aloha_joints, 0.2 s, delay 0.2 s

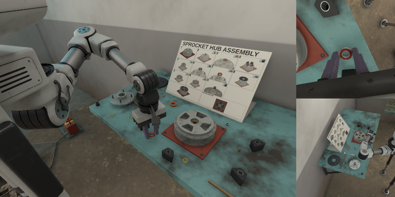R joints -27 106 93 143 83 76 9, 454 -206 48, 1 0 -100, -83 55 0, 30. Torso joints 598. Base. Camera 75 -438 500, 71 44 -55, 47 -88 -9
[-0.474, 1.849, 1.620, 2.492, 1.443, 1.323, 0.162, 0.28, 0.598, 0.000, 0.000, 0.000]

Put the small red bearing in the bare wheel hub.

[-0.336, 1.877, 1.553, 2.199, 1.314, 1.409, 0.313, 0.00, 0.598, 0.000, 0.000, 0.000]
